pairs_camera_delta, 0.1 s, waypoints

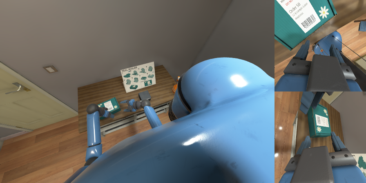R -121 131 816, -83 15 54, -34 -91 -26, 71. L -248 212 809, 22 42 88, 94 16 -31, 71. Base. Camera 907, 0 -54 -84

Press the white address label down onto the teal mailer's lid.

R: position x=+0 y=+0 z=+0 rotation rx=+0.1 ry=+0.6 rz=+0.6 grip=+23 | L: position x=+3 y=+56 z=-13 rotation rx=+0.0 ry=-0.6 rz=-0.2 grip=+23 | base forward=+0 left=+0 turn_left=+0.0
